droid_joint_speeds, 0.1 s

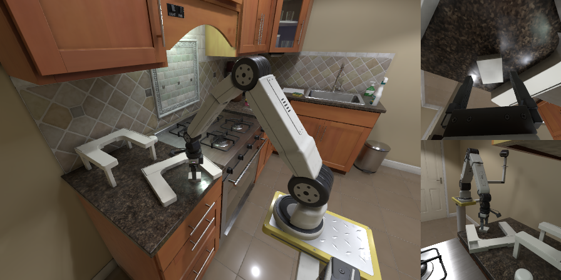R joints 7 34 109 0 37 -42, 536 -56 44, 0 0 -100, 57 -82 0, 68. Camera 158 404 557, 46 -73 -50, -84 -54 0

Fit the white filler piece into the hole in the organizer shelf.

[0.00, 0.11, -0.02, 0.00, -0.08, -0.04, 0.00]
